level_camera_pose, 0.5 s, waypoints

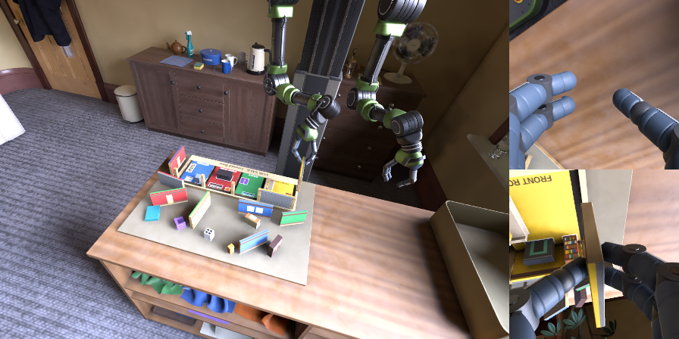R 260 633 764, 2 90 -44, 97 -12 -21, 7, tips 0 -12 145, 12 12 147, -12 12 147. L 608 620 661, 0 100 0, 64 1 -77, 30, tips 0 24 145, 12 -23 147, -12 -23 147. Base. Camera 825, 6 68 73, 100 -8 0
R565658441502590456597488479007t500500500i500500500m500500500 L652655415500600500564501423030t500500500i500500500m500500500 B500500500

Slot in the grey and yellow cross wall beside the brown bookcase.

R564658441502590456597487479000t500510495i500492497m500492496 L650655415500600500563500422030t500500501
